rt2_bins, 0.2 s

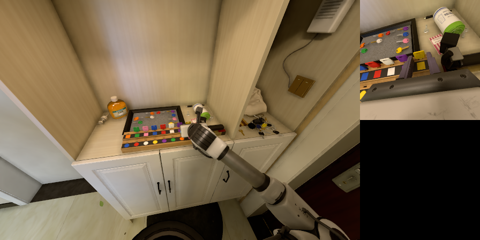R 698 -159 60, 86 -4 -50, -5 -100 0, 34. Base. Head -12 38. Camera 254 -18 457, 77 -17 -61, -21 -98 0

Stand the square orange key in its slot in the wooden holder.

0 128 128 131 128 133 128 160 128 128 128 128 128
